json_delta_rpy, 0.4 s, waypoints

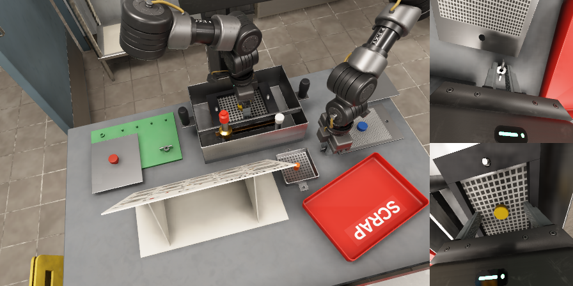R 399 -38 64, 0 0 -100, -100 -6 0, 92. L 583 188 13, 0 0 -100, 100 6 0, 18. Base. Camera 996 -152 865, -51 0 -86, 16 98 -9

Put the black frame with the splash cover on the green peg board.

{"right": {"position": {"x": 0.1, "y": -0.3, "z": 26.1}, "grip": 1.00}, "left": {"position": {"x": 0.0, "y": 0.0, "z": -0.2}, "grip": 0.00}, "base": {"forward": 0.2, "left": 0.0, "turn_left": 0.0}}
